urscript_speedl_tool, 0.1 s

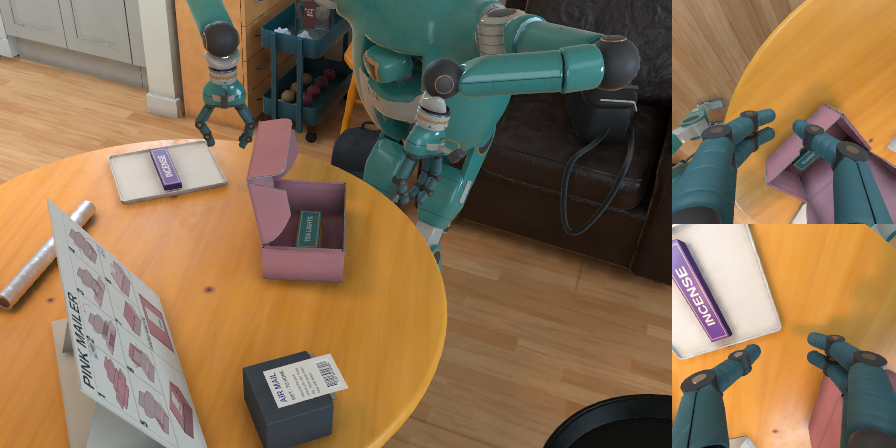R -207 853 1425, 0 100 0, 99 0 13, 51, tips 0 -35 145, 12 33 146, -12 34 146. L 177 810 1171, -15 98 -14, -74 -21 -64, 19, tips 0 18 145, 12 -17 147, -12 -17 147. Base. Camera 970, 2 60 80, 100 -4 0

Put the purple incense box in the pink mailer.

speedl(in_tool([0.108, -0.241, 0.025, 0.02, 0.00, -0.46]), a=5) # right
rq_move(150) # right
set_thumb([0.000, 0.000, 0.000]) # right
set_index([0.000, 0.000, 0.000]) # right
set_middle([0.000, 0.000, 0.000]) # right
speedl(in_tool([0.000, 0.000, 0.000, 0.00, 0.00, 0.00]), a=5) # left
rq_move(218) # left
set_thumb([0.000, 0.000, 0.000]) # left
set_index([0.000, 0.000, 0.000]) # left
set_middle([0.000, 0.000, 0.000]) # left
set_base([0.000, 0.000, 0.00])
